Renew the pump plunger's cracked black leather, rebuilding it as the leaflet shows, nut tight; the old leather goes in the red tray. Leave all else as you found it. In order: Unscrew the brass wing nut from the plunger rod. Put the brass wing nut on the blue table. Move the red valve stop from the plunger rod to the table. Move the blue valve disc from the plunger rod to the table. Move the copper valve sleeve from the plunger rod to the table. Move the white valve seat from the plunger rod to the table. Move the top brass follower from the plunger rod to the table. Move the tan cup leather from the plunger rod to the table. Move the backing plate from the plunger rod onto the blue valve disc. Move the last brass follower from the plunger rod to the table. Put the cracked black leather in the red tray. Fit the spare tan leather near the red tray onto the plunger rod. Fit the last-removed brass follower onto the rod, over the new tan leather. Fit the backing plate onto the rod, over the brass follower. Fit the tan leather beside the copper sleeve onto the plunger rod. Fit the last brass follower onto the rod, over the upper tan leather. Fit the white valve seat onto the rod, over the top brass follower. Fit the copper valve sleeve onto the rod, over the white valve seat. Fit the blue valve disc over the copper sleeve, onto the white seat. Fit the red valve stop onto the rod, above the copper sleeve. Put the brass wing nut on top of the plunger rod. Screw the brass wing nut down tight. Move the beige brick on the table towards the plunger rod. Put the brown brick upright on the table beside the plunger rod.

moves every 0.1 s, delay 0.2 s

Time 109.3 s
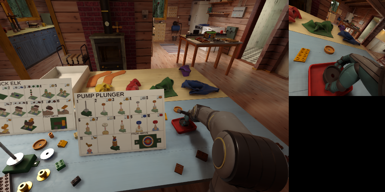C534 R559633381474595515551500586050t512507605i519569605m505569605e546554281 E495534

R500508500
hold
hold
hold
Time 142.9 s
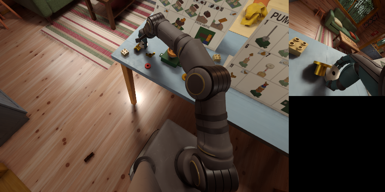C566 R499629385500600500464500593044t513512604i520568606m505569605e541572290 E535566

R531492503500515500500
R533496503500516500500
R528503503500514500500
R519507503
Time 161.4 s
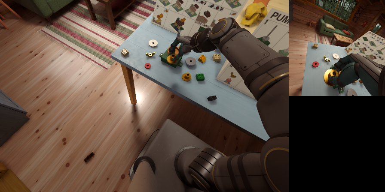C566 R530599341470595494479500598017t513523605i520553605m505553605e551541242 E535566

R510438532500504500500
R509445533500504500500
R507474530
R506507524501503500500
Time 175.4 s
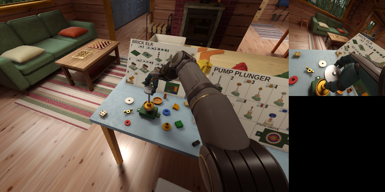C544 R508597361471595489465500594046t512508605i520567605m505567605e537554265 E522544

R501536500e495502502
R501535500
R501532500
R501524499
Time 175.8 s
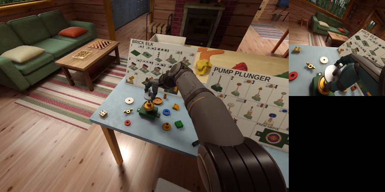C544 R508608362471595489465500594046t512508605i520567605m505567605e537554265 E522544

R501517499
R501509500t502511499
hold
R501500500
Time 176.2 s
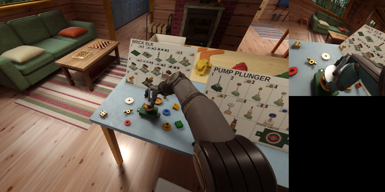C544 R508616361471595489465500594046t513508605i520567605m505567605e535555267 E522544

hold
hold
Rt500506500i500497500m500497500
Rt499500500i500499500m500499500
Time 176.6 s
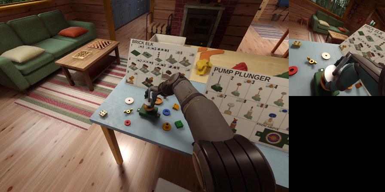C544 R508617361471595489465500594046t514508605i520567605m505567605e535555267 E522544

Rt500499500i500501500m500501500
Rt500498500i500502500m500502500
Rt501498500i500503500m500503500
Rt500497500i500503500m500503500
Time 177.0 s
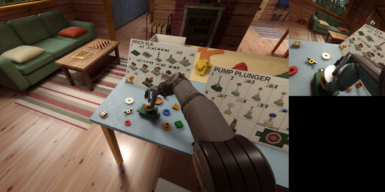C544 R508617361471595489465500594050t513506605i520569605m505569606e535555267 E522544

R501500500t500493500i500509500m500509500
Rt500495500
Rt500497500
hold
R501494500
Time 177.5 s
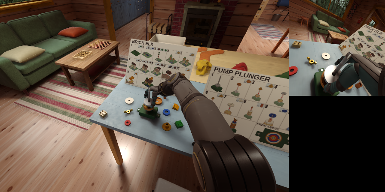C544 R508617361471595489465500594062t513501605i520576606m505576606e535555267 E522544

R501484500
R504470505t500498500i500502500m500502500
R509457513500498500500
R518463526500497500500
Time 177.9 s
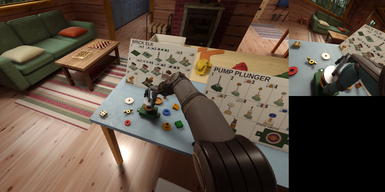C544 R508615361471595489465500594065t513500605i520578605m505578606e535555267 E522544

R527483539500496500500
R531511546500495500500
R531534546500495500500e503536553
R526548537500495501500e505535544
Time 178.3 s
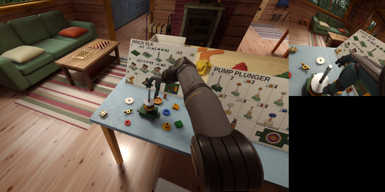C544 R512604369471595488462500593069t513498605i520580605m505580606e535558273 E522544

R518556526501496501500
R511552515501496500500
R506540507
R503526502
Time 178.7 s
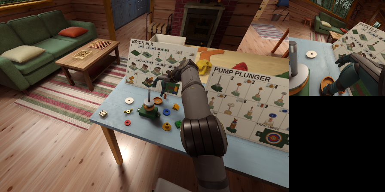C544 R521617381472595486457501590069t513498605i520580605m505580606e536569288 E522544

hold
hold
hold
hold
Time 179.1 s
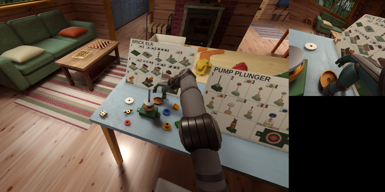C544 R522628383473595486455500589069t513498605i520580605m505580606e537572291 E522544

R500510500
R500520500
R500524500
R500520500
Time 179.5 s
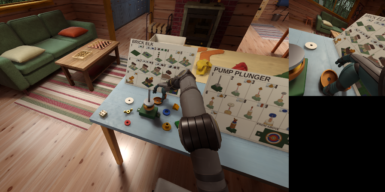C544 R522630383473595486455500589069t513498605i520580605m505580606e537572292 E522544

R501513500
R501508499
hold
R501501500
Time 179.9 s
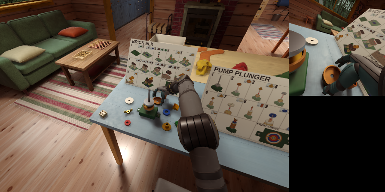C544 R522636383473595486455500589069t513498605i520580605m505580606e537574293 E522544

hold
Rt500503500i500498500m500498500
Rt500505500i500496500m500496500
Ri500496500m500496500
Rt499504500i500496500m500495500
Rt499505500i500495500m500495500
Rm500495500
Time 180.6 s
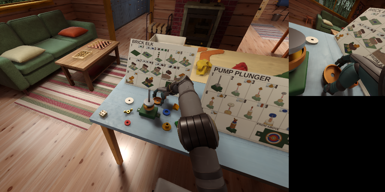C544 R522637384473595486455500589061t513503605i520576605m505576606e537574293 E522544

Rt500504500i500495500m500495500
Rt500499500i500495500m500500499
Rt500501500i499500500m500499500
Rt500506500i499499500m500498499
Rt501511500i499498500m500495500
Rt501512500i500496500m500495499
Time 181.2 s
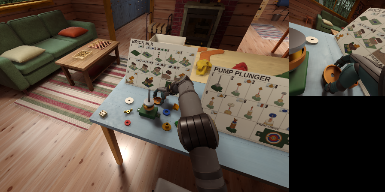C544 R522637384473595486455500589054t512504605i520571605m505572605e537574293 E522544

R501498499i500495500
R501489499500500501500t500511499i500494500m500493499
R500477499t500510499
R499459497500501500500
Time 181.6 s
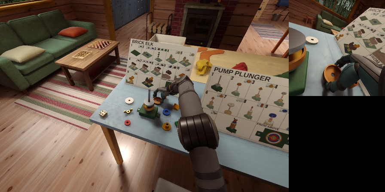C544 R522637383473595486455500589051t513508605i520572605m505571605e537574293 E522544

R497444494500502500500e497485486
R494435490500503500500e496481481
R492432485500503500500e496480478
R489433480500503500500e497478475
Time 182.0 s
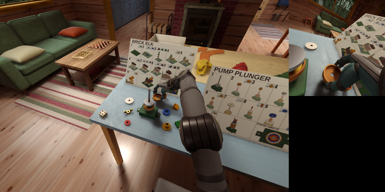C544 R522626383472595486456500590049t513508605i520571606m505570605e537571290 E522544

R486434476500503500500e497478473
R484435473500503500500e498479472
R483437472500503500500e499482473
R482439469500503501500
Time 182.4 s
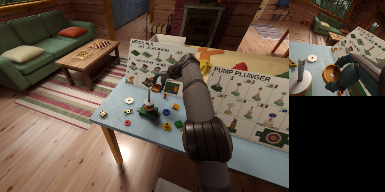C544 R518604377472595488459500591049t513508605i520571606m505570605e536564282 E522544

R481446468500503501500
R484474471499503501500
R487506477499503500500
R492525486
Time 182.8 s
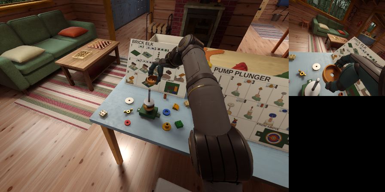C544 R511582366471595489463499593049t513508605i520571606m505570605e536557270 E522544

R496526493
R499517497
hold
hold
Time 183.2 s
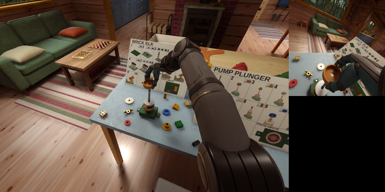C544 R508588361471595489465500594049t513508605i520571606m505570605e537554265 E522544

hold
hold
R503501501
R504502501
R503504501
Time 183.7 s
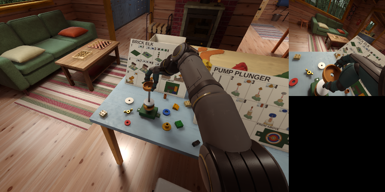C544 R508590361471595489465500594049t513508605i520571606m505570605e537554265 E522544

R502504501
R501505500
R501506500
R501506500
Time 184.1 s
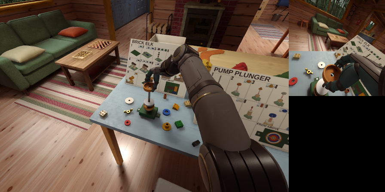C544 R509591362471595489465500594049t513508605i520571606m505570605e537554265 E522544

R501506500
R501504500
hold
hold
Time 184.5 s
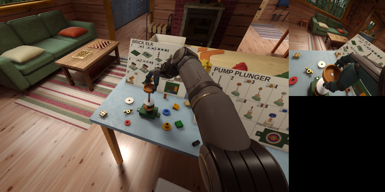C544 R509593362471595489465500594049t513508605i520571606m505570605e537554265 E522544

hold
R501506500
R501513500
R501525500
R501534500
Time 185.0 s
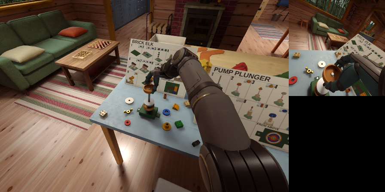C544 R509594362471595489465500594049t513508605i520571606m505570605e537554265 E522544

R501540500
R501540500
R501532500e494502503
R501523500
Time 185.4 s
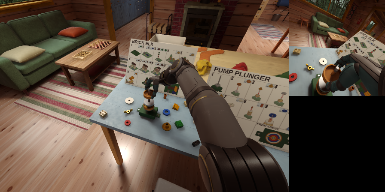C544 R509606362471595489465500594049t513508605i520571606m505570605e537554265 E522544

R501512500
hold
hold
hold
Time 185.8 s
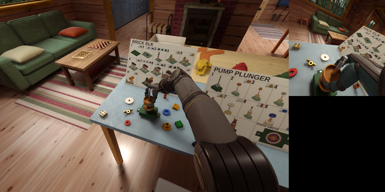C544 R509613362471595489465500594049t513508605i520571606m505570605e535555266 E522544

Rt500507500i500496500m500496500
Rt500502500i500499500m500499500
Rt500499500i500501500m500501500
Rt500499500i500502500
Rt500498500i500502500m500502500
Rt500498500i500503500m500503500
Rt500494500i500505500m500506500
Rt500493500i500507500m500508500
Rm500506500
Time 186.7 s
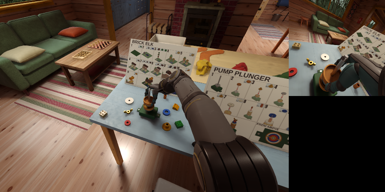C544 R509614362471595489465500594055t512505605i521573606m505573605e535555266 E522544

hold
R501498500t500503500i499498500m500497500
R501490500t500509500i499492500m500490500
R501479500t500512500i500489500m500488500
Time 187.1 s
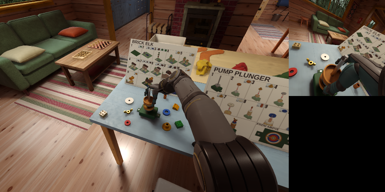C544 R509614362471595489465500594068t512499605i521580606m505580605e535555266 E522544

R502463499500499500500t500511500i500490500m500488500
R503450497500498500500t500510500i500490500m500495500
R507441493500497500500t500503500i500496500m500495500
R513440488t500503500i500496500
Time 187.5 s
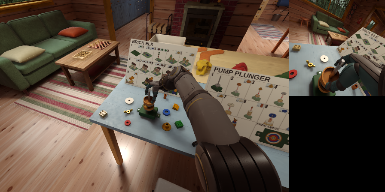C544 R509608362471595489465500594047t512509605i520570606m505568605e536554265 E522544

R523456478500497500500t501500500m500498500
R532476468t501505499i500495499m500497499
R537503463500497500500t500500499i500498500m500499500
R536525463500497500500t500501500i500500499
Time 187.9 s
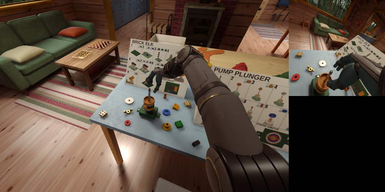C544 R512590358472595488462500593038t513514605i520564606m505564605e540553262 E522544

R533542467500497500500i500501500
R528551471499497500500i500501500
R522557477499497500500
R517560482499497500500
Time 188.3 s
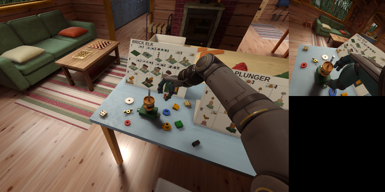C544 R524595346472595488459499591035t513515604i520563605m505563605e551549251 E522544

R512559488500497500500
R508554493
R505542497500498499500
R503530499
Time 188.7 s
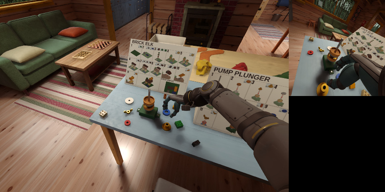C544 R530614340472595487456500590035t513515605i520563605m505563605e555549248 E522544

R501516500
R501507500
hold
hold
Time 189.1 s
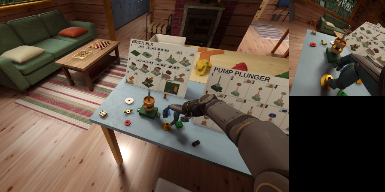C544 R531626339473595486455500589035t513515605i520563605m505563605e551549252 E522544

hold
hold
hold
R499500500
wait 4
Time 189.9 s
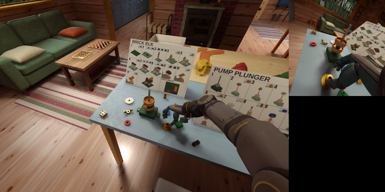C544 R530626339473595486455500589035t513515605i520563605m505563605e551549253 E522544

R501510501
R502520501
R502524501e484504514
R502521500
R501513500
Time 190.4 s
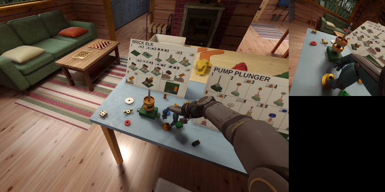C544 R530629339473595486454500589035t513515605i520563605m505563605e549550254 E522544

R500508500
hold
hold
hold
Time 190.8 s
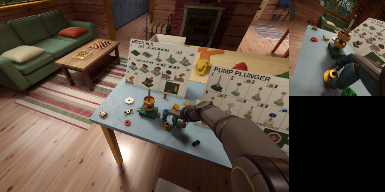C544 R531634339473595486455500589035t513515605i520563605m505563605e545551258 E522544

R501500500t500503500i500497500m500497500
Rt500505500i500495500m500495500
Rt500505500i500495500m500495500
Rt500505500i500495500m500495500
Rt500504500i500495500m500495500
